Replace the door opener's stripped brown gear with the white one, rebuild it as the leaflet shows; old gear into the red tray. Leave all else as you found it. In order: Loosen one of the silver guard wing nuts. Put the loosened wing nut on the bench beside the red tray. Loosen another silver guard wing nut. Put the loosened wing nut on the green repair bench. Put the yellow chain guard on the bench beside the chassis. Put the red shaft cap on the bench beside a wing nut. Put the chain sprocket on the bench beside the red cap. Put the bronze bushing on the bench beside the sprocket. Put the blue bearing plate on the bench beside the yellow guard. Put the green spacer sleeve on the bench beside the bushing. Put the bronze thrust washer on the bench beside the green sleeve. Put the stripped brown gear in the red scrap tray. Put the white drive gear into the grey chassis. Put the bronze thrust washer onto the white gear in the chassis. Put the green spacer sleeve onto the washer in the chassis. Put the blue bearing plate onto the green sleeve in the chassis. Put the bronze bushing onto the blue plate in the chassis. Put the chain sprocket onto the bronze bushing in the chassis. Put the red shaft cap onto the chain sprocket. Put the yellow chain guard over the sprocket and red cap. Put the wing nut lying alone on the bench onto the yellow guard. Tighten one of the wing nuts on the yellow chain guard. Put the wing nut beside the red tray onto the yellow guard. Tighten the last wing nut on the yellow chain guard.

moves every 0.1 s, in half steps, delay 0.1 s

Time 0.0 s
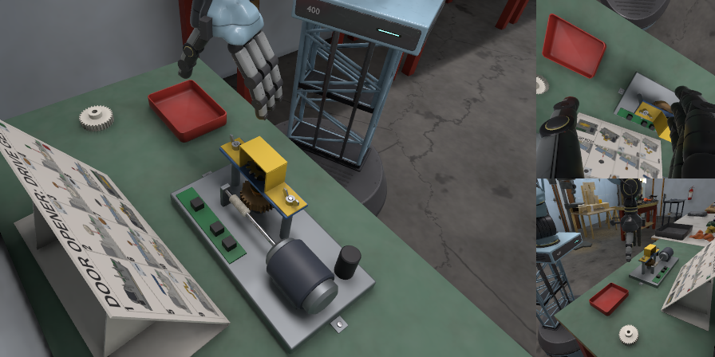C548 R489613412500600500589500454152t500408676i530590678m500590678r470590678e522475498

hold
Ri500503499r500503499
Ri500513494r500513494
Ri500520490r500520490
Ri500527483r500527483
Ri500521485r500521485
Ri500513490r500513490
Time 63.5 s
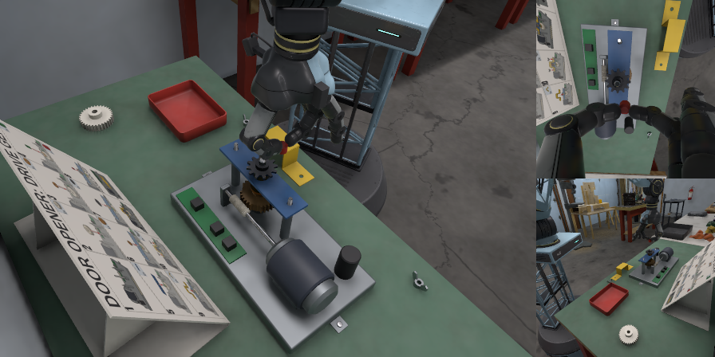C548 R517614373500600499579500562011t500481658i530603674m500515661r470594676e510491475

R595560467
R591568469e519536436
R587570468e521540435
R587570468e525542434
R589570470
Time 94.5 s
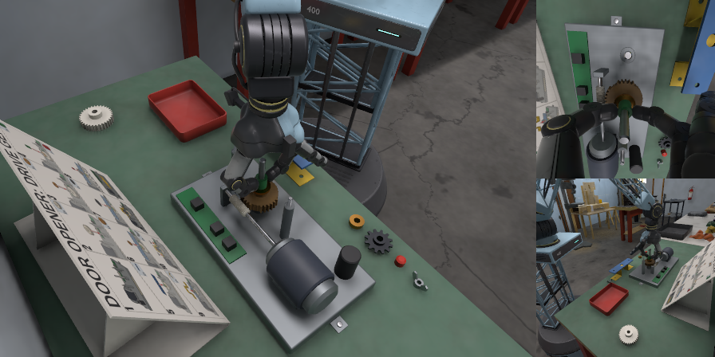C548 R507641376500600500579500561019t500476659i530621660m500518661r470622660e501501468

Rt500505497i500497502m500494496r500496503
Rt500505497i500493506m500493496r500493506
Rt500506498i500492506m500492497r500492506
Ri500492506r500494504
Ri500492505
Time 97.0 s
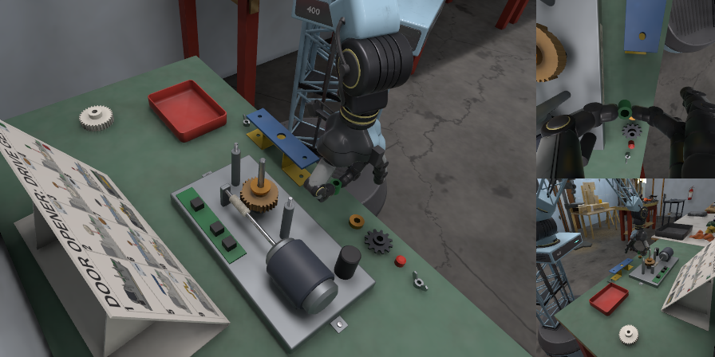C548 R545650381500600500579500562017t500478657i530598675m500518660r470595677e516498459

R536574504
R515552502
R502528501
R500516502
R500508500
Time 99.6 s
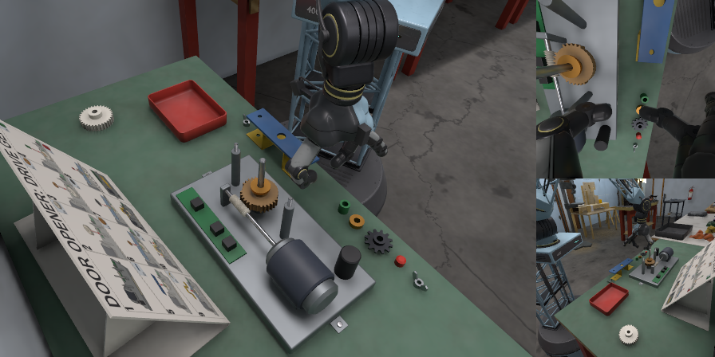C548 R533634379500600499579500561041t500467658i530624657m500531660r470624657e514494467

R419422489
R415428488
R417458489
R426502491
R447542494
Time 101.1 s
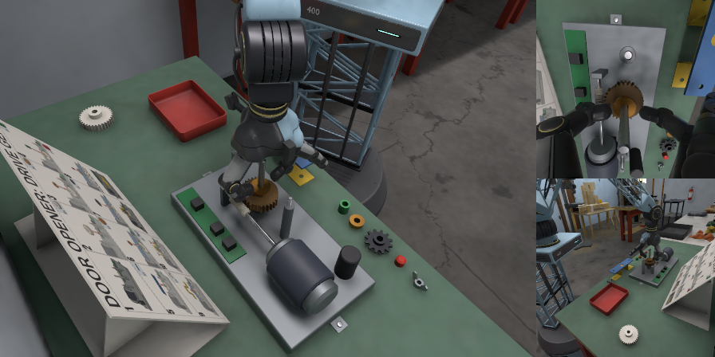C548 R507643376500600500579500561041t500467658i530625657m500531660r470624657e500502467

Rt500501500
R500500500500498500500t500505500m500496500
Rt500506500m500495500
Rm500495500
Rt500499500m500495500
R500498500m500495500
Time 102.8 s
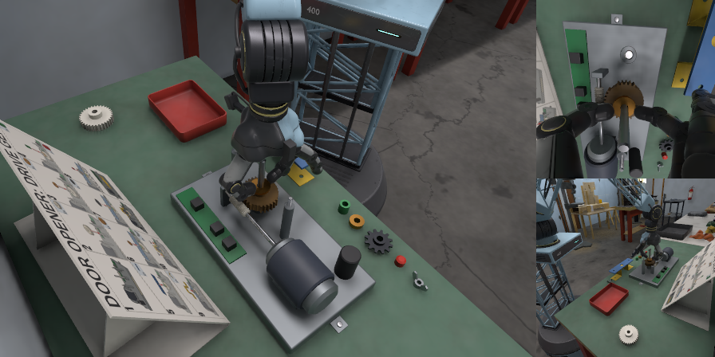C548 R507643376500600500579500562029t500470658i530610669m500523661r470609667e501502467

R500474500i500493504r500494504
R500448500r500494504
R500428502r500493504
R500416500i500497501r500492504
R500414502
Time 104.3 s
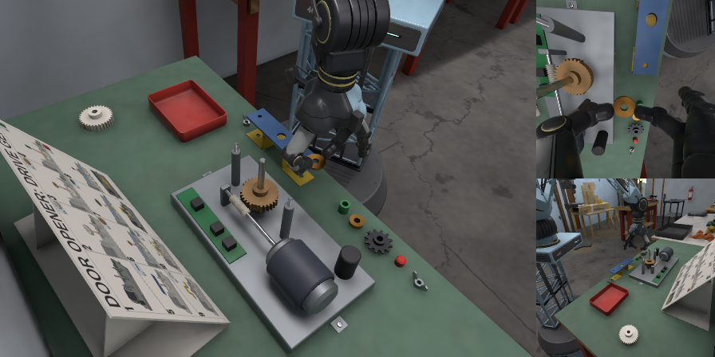C548 R534638386500600500579500562029t500471658i530595677m500523661r470594676e514492470

R548596519
R538592513
R525576510
R512550505
R500526502
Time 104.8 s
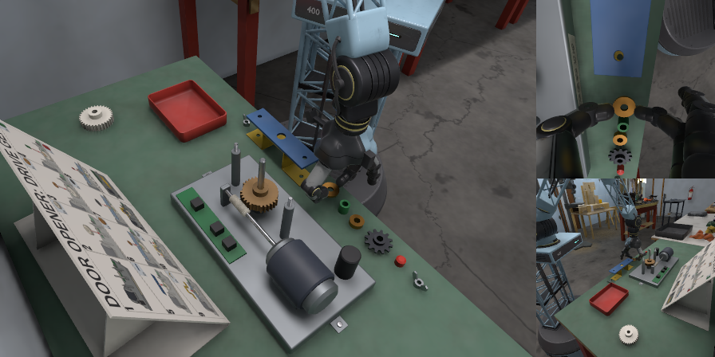C548 R545662391500600500579500562029t500471658i530595677m500523661r470594676e517501455

R498516500
hold
hold
R500502500m500489495
R500502500500502500500t500504498m500494498
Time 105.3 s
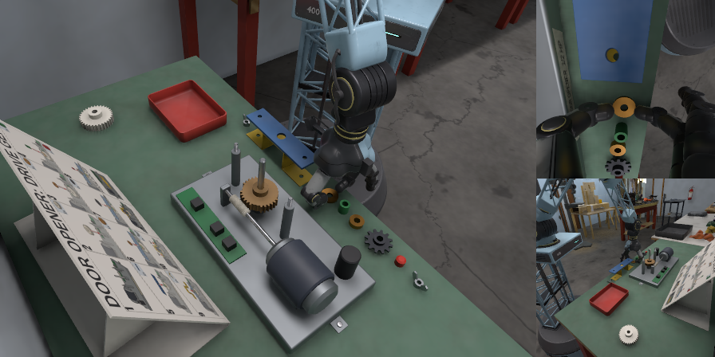C548 R545666391500600500579500562029t500470658i530595677m500523660r470594676e518503453

Rt500499500m500499500
Rm500501500
R500502500t500499500
Rt500498500m500502500
Rt500497500m500503500
Rt500495500i500504498m500507500r500504498
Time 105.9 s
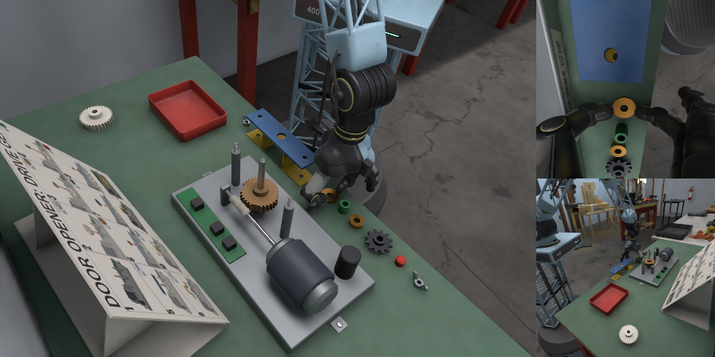C548 R545666391500600500579500561031t500469658i530595677m500524660r470594676e518503452

R500494500t500497500i500516491r500516492
R500482500t500499500i500522487r500517491
R493458498t500504500i500521486m500498500r500516490
R480428493i500514490r500514490
R466406488t500504500i500508493m500497500r500512490
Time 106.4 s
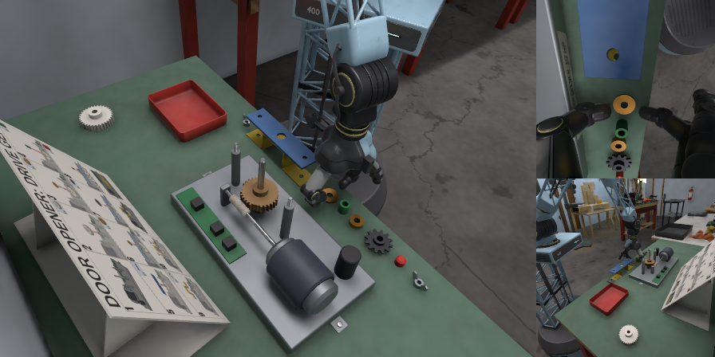C548 R545662391500600500579500561040t500467658i530616664m500530660r470611667e518501455

R454398482r500508493
R448398480
R443398477i500502499r500505496
R441398479
R439400476
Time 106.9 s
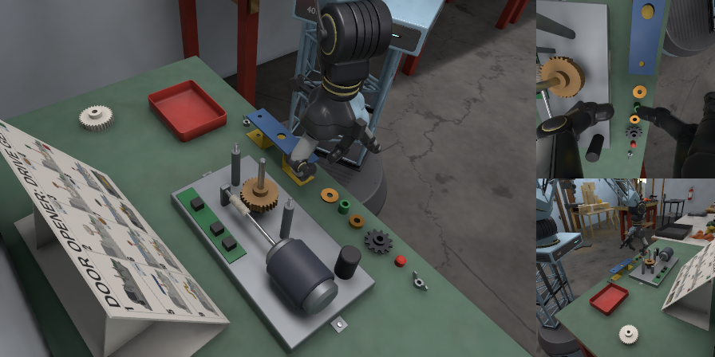C548 R534637386500600500579500561034t500470658i530624657m500527660r470621661e514491471

R429412472
R416430467
R409466467
R416508467
R439544476
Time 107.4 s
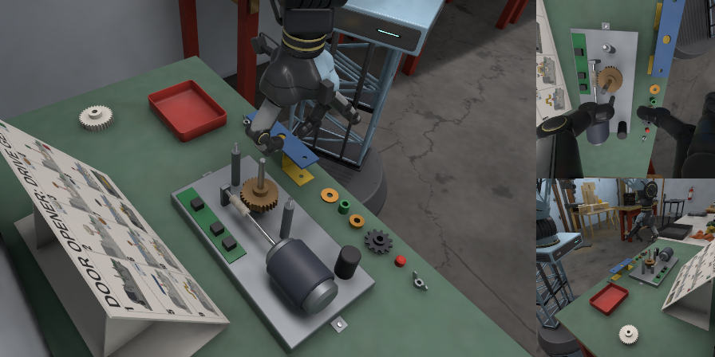C548 R515617379500600500579500561033t500471658i530625657m500527660r470625657e509489478

R470566489
R495578497
R502586500
R500582500
R498566500
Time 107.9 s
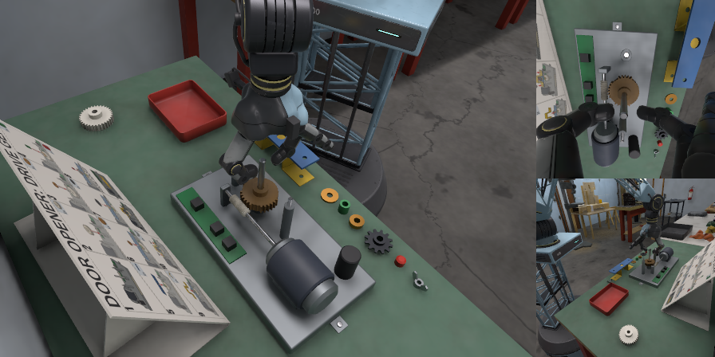C548 R508634376500600500579500561033t500471658i530625657m500527660r470625657e502498471

R500544502498498500500
R500524502
R500510500
hold
hold
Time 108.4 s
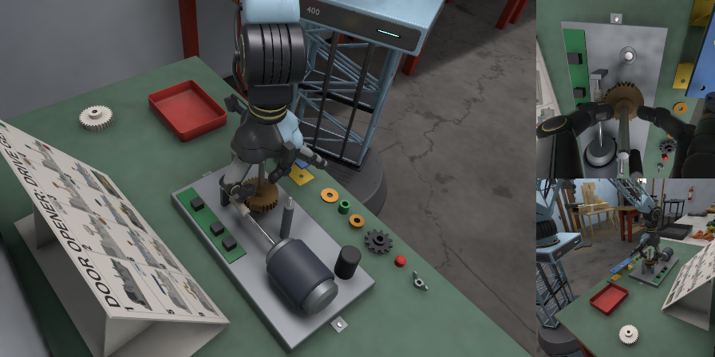C548 R507644376500600500579500562033t500471658i530625657m500527660r470625657e500503466

Rt500501500m500498500
Rt500505500m500495500
Rm500495500
Rm500495500
Rt500503500m500495500
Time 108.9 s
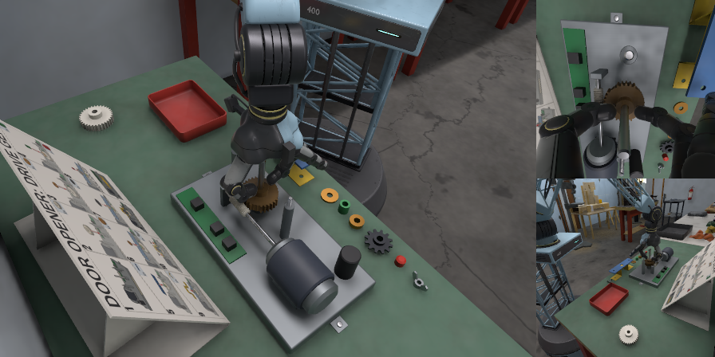C548 R507644376500600500579500562025t500474658i530625657m500523660r470625657e500503466

Rt500503500m500495500
Rt500499500m500499500
Rt500501498i500498501m500495497r500498501
Rt500504497i500494505m500492495r500495505
Rt500506496i500493506m500489494r500493506
Ri500492506m500490495r500492506
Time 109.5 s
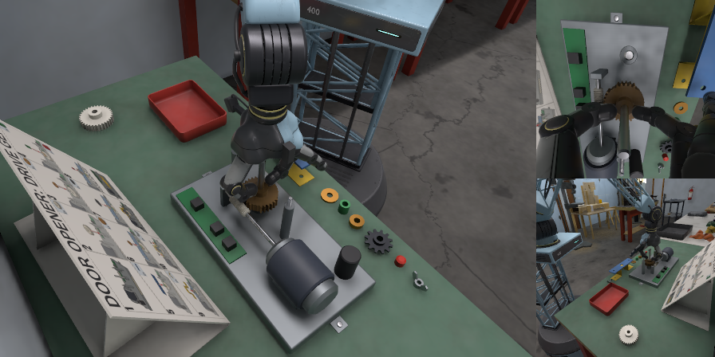C548 R507644376500600500579500562022t500475658i530622659m500520660r470622659e500503466

Rt500508497i500492506m500489495r500492506
Ri500492506r500492506
Ri500492505r500492505
Ri500492505r500492505
R500498502t500507496i500492505m500488494r500492505
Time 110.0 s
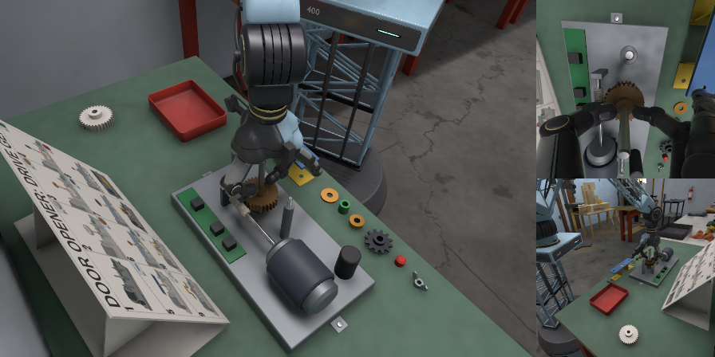C548 R507644376500600500579500562022t500475658i530610668m500520660r470610668e500503466

R500486502i500492505r500492505
R500468500i500493504r500492504
R500442500
R500424500
R500414502i500498501r500497501e511468534
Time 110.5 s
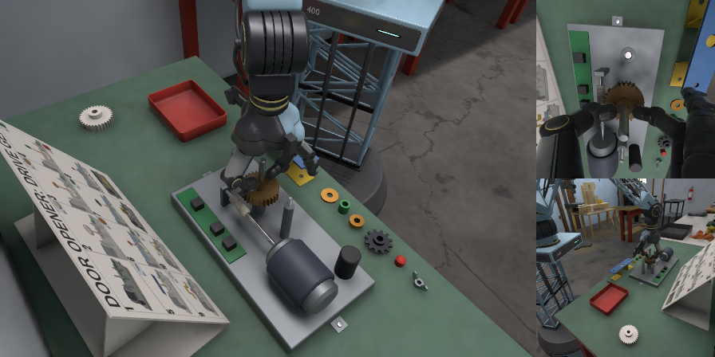C548 R507638376500600499579500562022t500475658i530599675m500520660r470598675e501500469

R502414501
R500416500
R499422502
R491442515502504500500
R481470531502510500500
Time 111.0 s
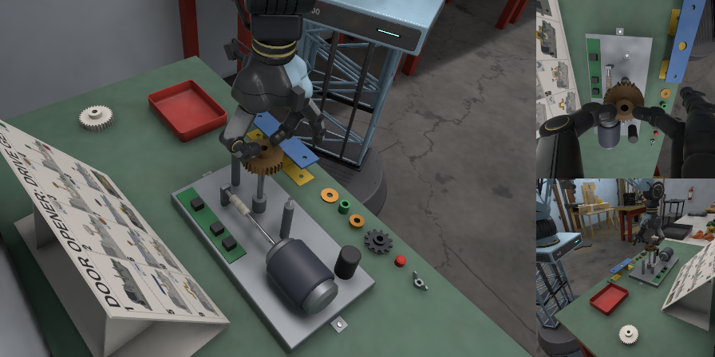C548 R508617376500600499579501562022t500475658i530597676m500520660r470595676e505492478

R475494541501522498500
R472508546500532498500
R467518551499538496500
R463524559501540496500
R459526561501540496500
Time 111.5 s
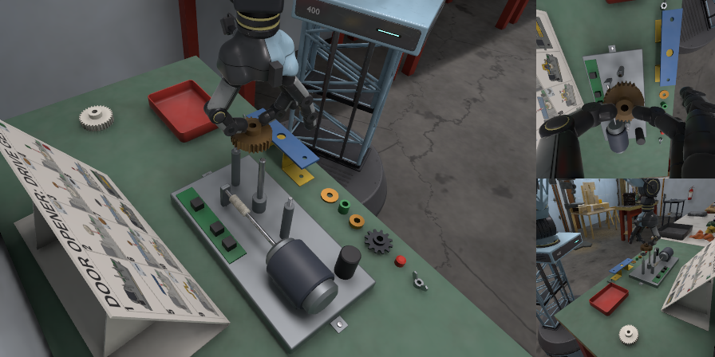C548 R501615386501600499590499544022t500475658i530597676m500520660r470595676e507486486

R460528563500538498500
R462528565500538498500
R460528565501538498500
R460528563501538496500
R458528564499538496500
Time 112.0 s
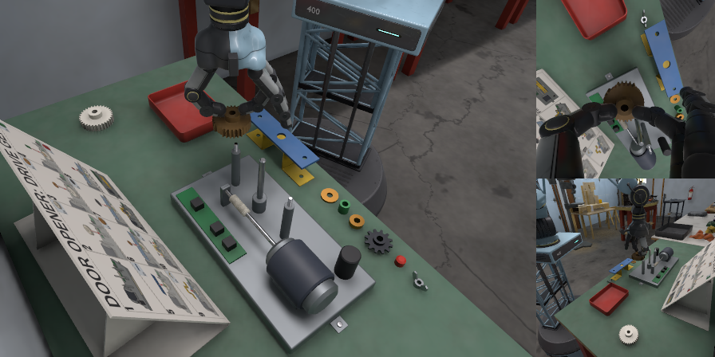C548 R492622403504600498599497511022t500475658i530597676m500520660r470595676e508483494

R460528565500538498500
R460528565501538498500
R462530563501538498500
R460528563500540498500
R460528565500540498500
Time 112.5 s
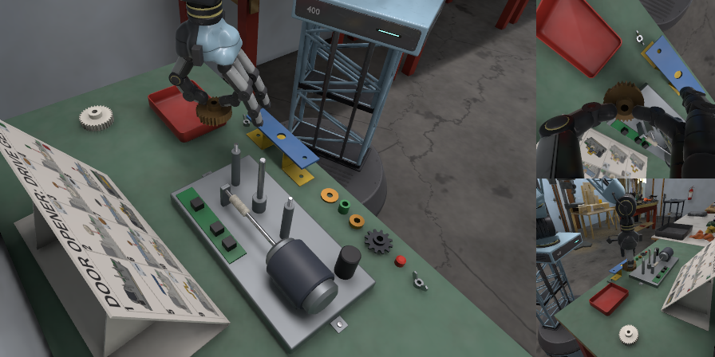C548 R481630419505600497597494476022t500475658i530597676m500520660r470595676e507481500

R460526565500538498500
R460528565501538496500
R460528565501538496500
R461528561500538498500
R463526559500538498500
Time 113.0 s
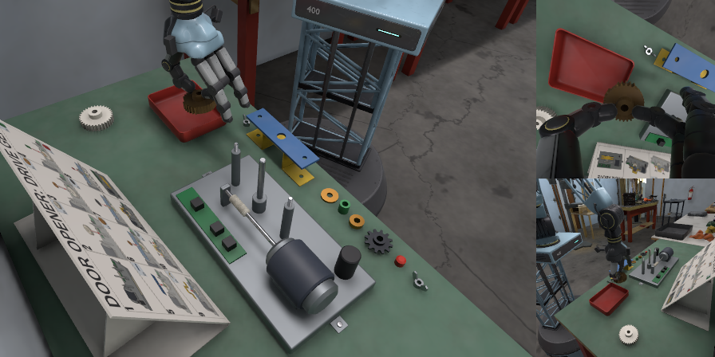C548 R471637436507600494583491445022t500475658i530597676m500520660r470595676e504481506

R469524551500538498500
R471524542501536498500
R475524531502522500500
R479522524500508500500
R485516514
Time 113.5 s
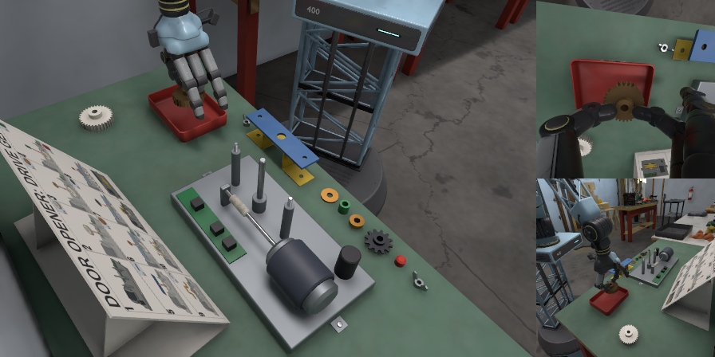C548 R463644448507599492562490422022t500475658i530597676m500520660r470595676e501483509

R493510506
R498504499
hold
hold
hold
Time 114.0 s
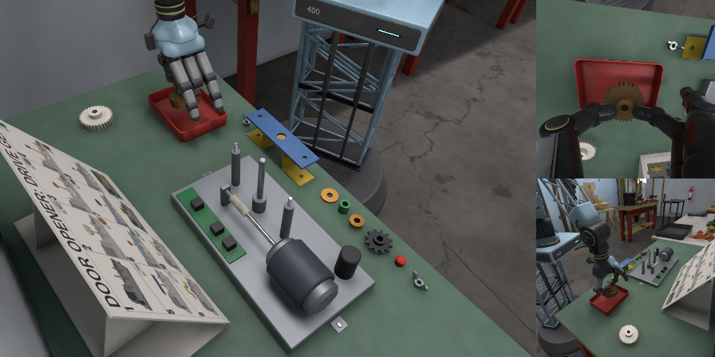C548 R461646449506599492562490422022t500475658i530597676m500520660r470595676e499484509

hold
R503510503500502500500
R506522509
R506536507
R503542505
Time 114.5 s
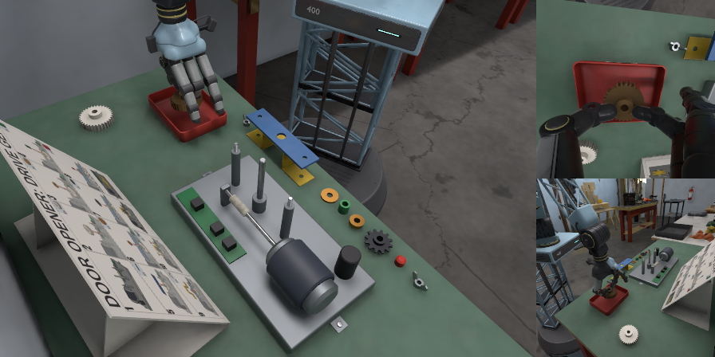C548 R462649450506599492561490422022t500475658i530597676m500520660r470595676e498485508

R502542501
R502534501
R500522500
R500512500
R500506500
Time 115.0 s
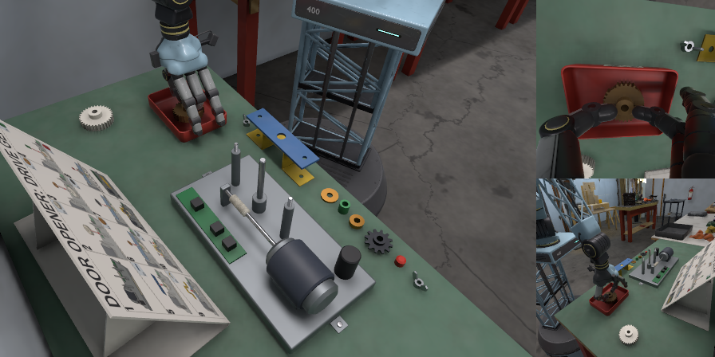C548 R462658451506599492561490422022t500475658i530597676m500520661r470595676e492490505

R500504500
hold
R500502500
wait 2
R500502500500502500500t500505498m500490495
Rt500502499m500497498
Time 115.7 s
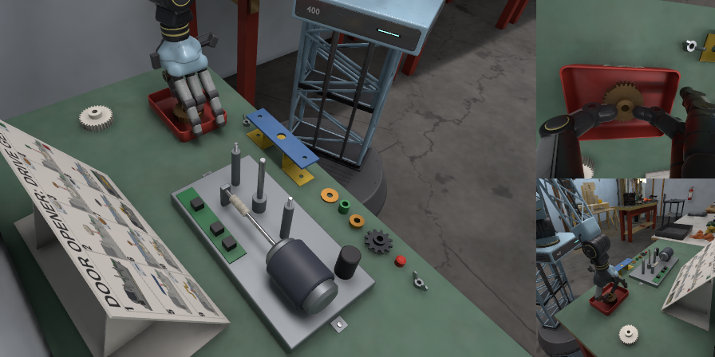C548 R462659451506599492561490422022t500476657i530597676m500521661r470595676e492490504

Rt500499500m500501500
hold
Rt500498500m500501500
Rm500502500
Rt500496500m500504500
R500496500t500496500i500510494m500506500r500511494
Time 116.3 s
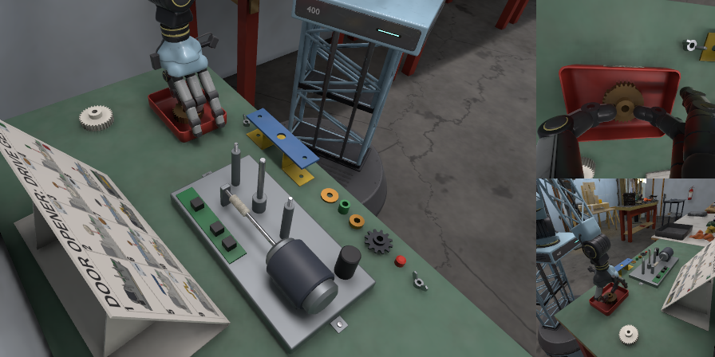C548 R462659451506599492561490421025t500474657i530597676m500522661r470595676e492490504

R500488500t500498500i500516490m500504499r500517491
R500478500i500520487r500517490
R500468500i500516489r500515490
R489460498t500499501i500511491r500513490
R461456493i500506495r500510492
